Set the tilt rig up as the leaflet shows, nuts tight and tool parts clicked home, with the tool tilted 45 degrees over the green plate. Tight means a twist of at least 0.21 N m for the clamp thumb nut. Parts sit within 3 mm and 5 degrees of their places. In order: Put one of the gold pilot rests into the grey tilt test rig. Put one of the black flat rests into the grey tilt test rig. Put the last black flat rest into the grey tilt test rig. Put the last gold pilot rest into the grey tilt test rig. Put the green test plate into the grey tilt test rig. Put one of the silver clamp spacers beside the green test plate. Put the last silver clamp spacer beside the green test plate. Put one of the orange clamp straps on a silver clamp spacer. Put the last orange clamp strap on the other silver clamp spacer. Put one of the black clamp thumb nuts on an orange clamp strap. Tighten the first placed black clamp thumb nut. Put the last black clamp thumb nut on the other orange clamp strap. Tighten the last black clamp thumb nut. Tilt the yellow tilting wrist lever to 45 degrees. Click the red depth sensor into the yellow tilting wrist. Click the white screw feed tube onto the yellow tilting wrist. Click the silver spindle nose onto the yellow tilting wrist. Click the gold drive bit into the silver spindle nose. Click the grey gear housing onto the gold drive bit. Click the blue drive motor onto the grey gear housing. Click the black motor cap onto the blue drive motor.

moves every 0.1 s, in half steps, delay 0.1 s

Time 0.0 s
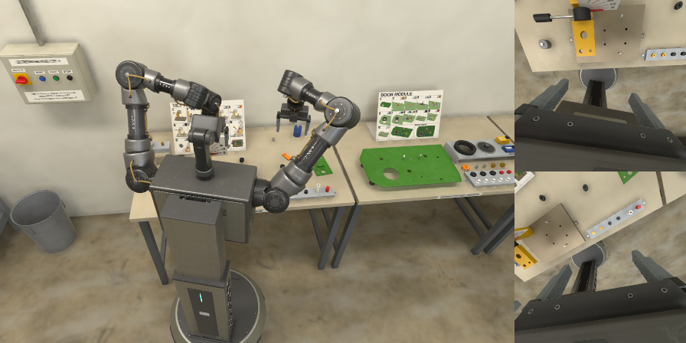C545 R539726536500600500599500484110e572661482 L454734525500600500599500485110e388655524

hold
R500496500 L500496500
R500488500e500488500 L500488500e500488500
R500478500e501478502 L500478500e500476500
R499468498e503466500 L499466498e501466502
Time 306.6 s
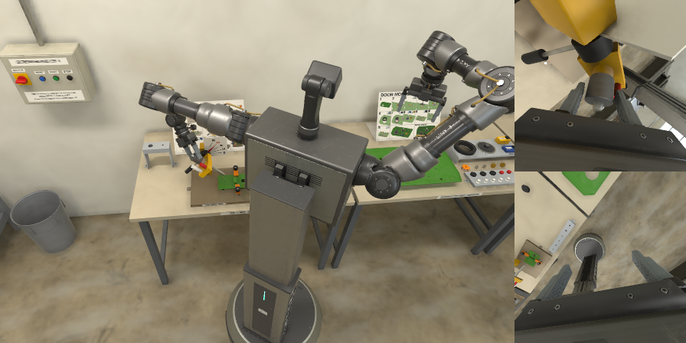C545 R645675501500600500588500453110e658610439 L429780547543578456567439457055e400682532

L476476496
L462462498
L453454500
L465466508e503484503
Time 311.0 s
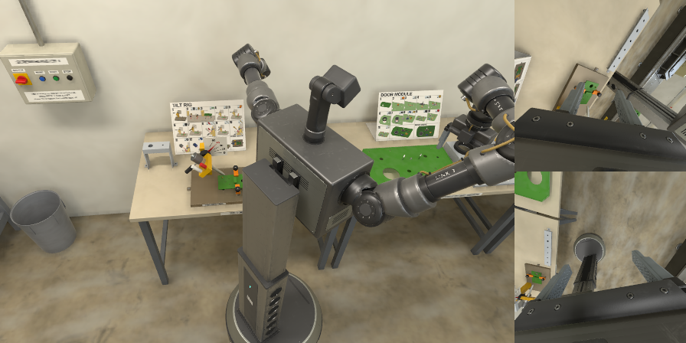C545 R659675441500600500556500417110e640611380 L511767614517578440538439431055e494674601

R498498504 L494502499 B500500489
R497498505 L493502501
hold
hold
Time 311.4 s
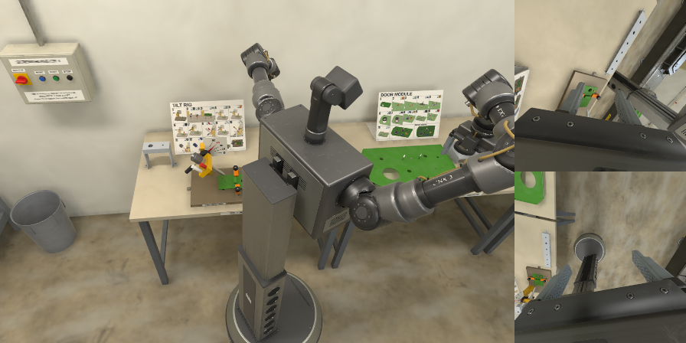C545 R659675438500600500553500415110e639610378 L516768615515578440536439430055e497674602

hold
hold
hold
hold
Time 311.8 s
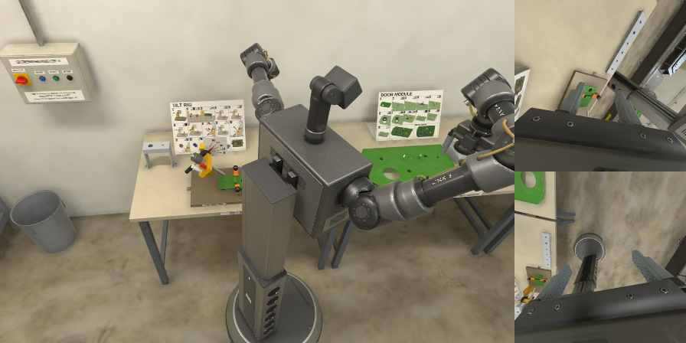C545 R659675438500600500553500415110e639610378 L516767615515578440536439430055e497674602

hold
L492490509505502496509
L484478518511506494500
L468472534521512491500
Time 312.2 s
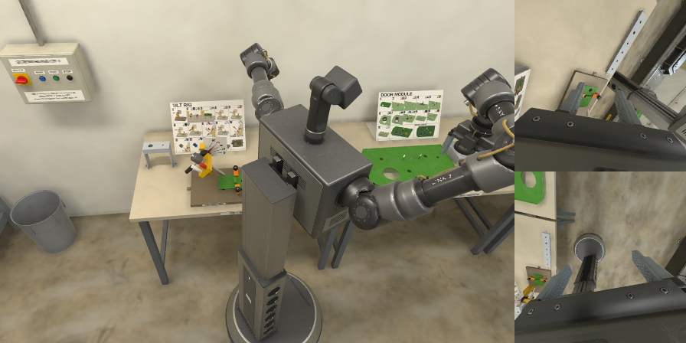C545 R659675439500600500553500415110e639610378 L515766616516579441535440428056e495672601

L451476548531516485500
L436486560542522481500
L429496568546528483500
L437506562542528489500e435522478
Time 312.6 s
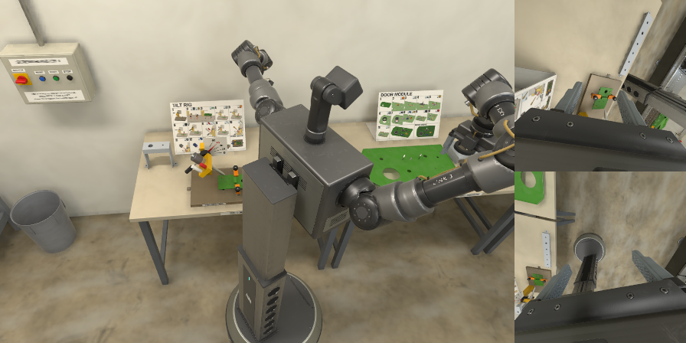C545 R659675438500600500553500415110e639610378 L504762627519590460518457412064e481670597

L451514548533522493500e449528482
L462516539527520496500e452520482
L465522539532524497500e461502480
L463536543537530498500e462496479
